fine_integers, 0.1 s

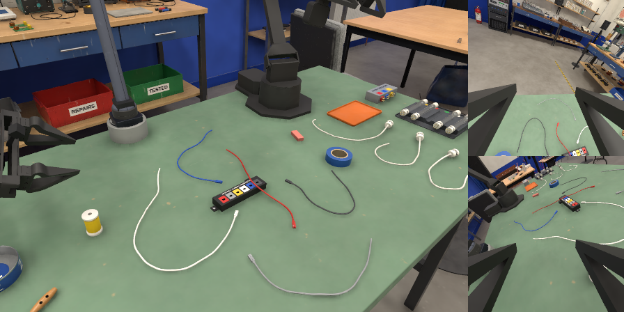R 257 -169 935, 1 90 -44, 93 -18 -33, 66. L 392 366 1148, 89 -31 -35, -21 -94 29, 66. Camera 816 -196 1268, -69 46 -56, 54 84 1
25746,-16944,93528,-17557,-11714,-7444,6600,39165,36583,114772,23226,-261,15274,6600

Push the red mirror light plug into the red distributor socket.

25746,-16944,93528,-17557,-11714,-7444,6330,39165,36583,114772,23226,-261,15274,6420
